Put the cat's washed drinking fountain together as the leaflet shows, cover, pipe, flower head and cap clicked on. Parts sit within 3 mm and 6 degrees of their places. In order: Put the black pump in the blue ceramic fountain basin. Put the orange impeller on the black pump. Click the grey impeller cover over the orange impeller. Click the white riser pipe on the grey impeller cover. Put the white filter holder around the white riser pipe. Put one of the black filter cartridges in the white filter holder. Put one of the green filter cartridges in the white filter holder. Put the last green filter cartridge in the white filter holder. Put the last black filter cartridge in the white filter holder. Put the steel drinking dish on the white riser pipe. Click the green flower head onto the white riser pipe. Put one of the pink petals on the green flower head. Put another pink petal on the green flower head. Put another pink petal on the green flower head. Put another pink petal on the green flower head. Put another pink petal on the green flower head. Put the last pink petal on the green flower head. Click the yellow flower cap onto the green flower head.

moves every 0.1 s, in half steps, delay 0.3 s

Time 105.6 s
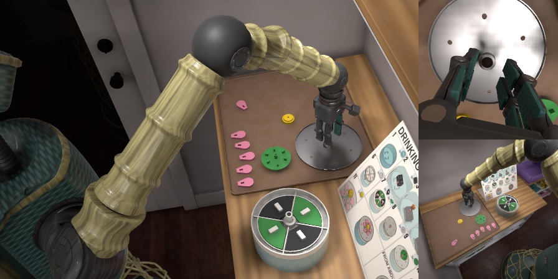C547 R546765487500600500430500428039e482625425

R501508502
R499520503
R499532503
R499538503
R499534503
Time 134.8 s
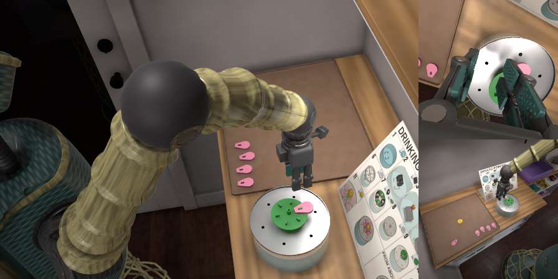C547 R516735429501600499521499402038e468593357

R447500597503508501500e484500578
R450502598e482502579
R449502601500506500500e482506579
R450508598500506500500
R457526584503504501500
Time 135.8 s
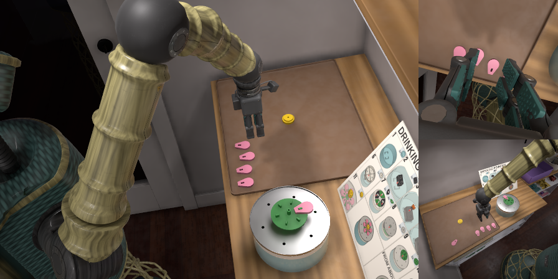C547 R489741479500600499511499401038e459594404

R500566500e520534537
R500542500
R499518498
R499506498
hold
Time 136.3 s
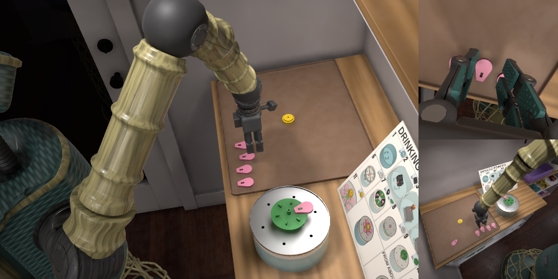C547 R488763482500600500511500401038e465605419

hold
R499510503
R499520503
R499532503
R498538501500502500500
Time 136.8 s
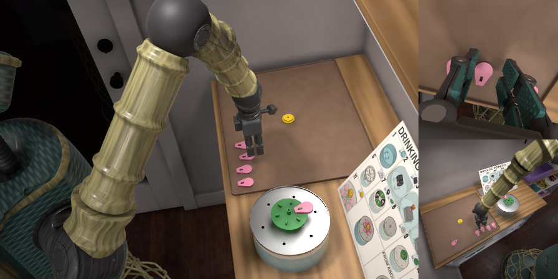C547 R488765482500600500511500401038e466607420

R498534501
R500526500
R500512500
hold
hold
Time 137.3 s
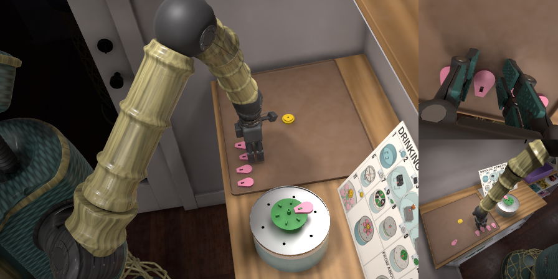C547 R488774483500600500510500400038e467611426

R498500501500500500462
hold
R500500500
hold
hold
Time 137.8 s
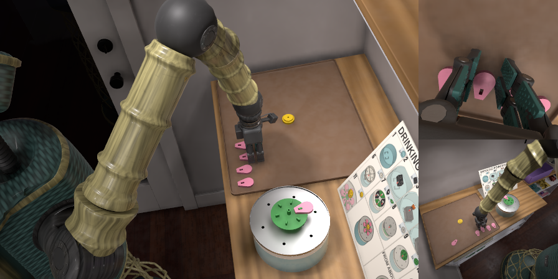C547 R488775483500600500510500400031e468612427

hold
R500486500
R500468500
R500438500
R497416499e487454444
R497402499e483450434
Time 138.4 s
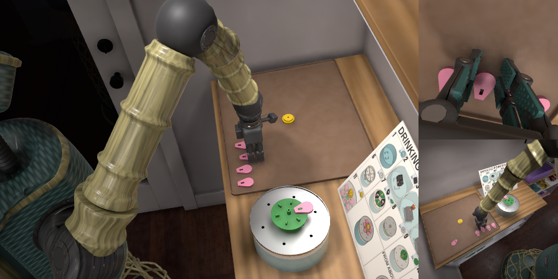C547 R488774483500600500510500400030e467612427

R501398497
R505398489
R510404475
R520428446498510501500
R529454421498520501500e488470424
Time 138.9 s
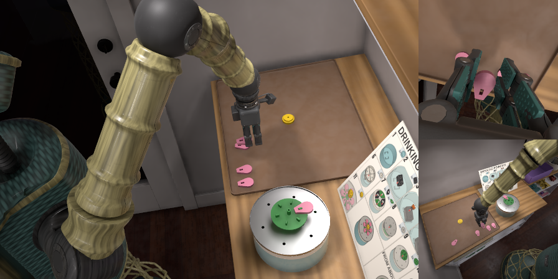C547 R488752482500600500510500400030e462600412

R535478408500526500500e494476430
R536494402500530500500e492480441
R536500402498534501500e489484450
R536500402497534499500e486486454
R538500401497536499500e486484457
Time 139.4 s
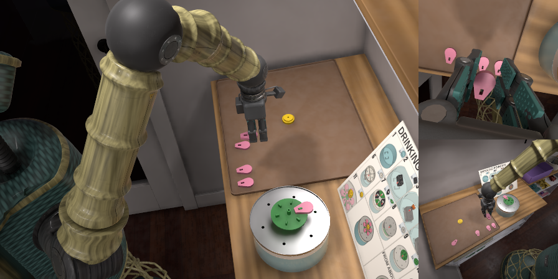C547 R494735466500600501497501400030e458590391

R537500399499538498500e485486459
R536500402499538498500e486488461
R536500402497536499500e486490464
R538500401497536499500e489492464
R538500401497534499500e490494466
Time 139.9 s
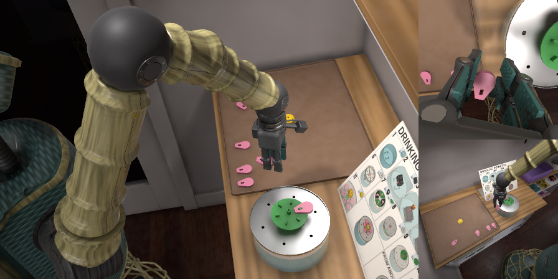C547 R504735439500600501465501406030e455586377

R538500401497532499500e494494466
R537502404499530498500e497496466
R533508411499524498500e503500472
R528514426497518499500e508504480
R520520454e513508494
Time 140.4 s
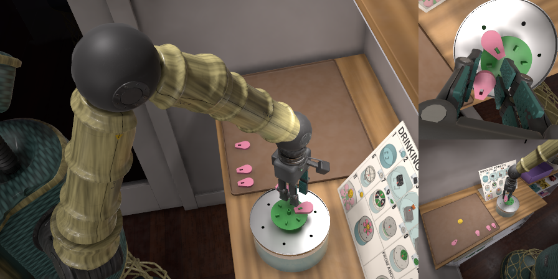C547 R513735412500600500437500423030e453584365

R512522478e515508505
R504514492499500498500e510504508
Re503500505
hold
hold
